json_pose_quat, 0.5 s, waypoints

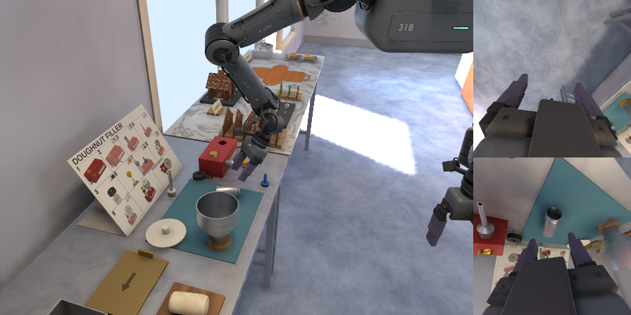R -4 -492 101, 23 -52 -82, 91 41 0, 62. L 463 -5 270, 0 0 -100, 0 -100 0, 94. Base. Camera 1027 -455 827, -84 -4 -54, -5 100 0
{"right": {"position": [-0.004, -0.492, 0.101], "rotation": [0.252, 0.520, 0.800, -0.163], "gripper": 0.062}, "left": {"position": [0.463, -0.005, 0.270], "rotation": [0.000, -1.000, 0.000, 0.000], "gripper": 0.094}, "base": [0.000, 0.000, 0.000]}

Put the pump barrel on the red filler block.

{"right": {"position": [0.019, -0.486, 0.081], "rotation": [0.251, 0.625, 0.704, -0.225]}, "left": {"position": [0.463, -0.006, 0.270]}}
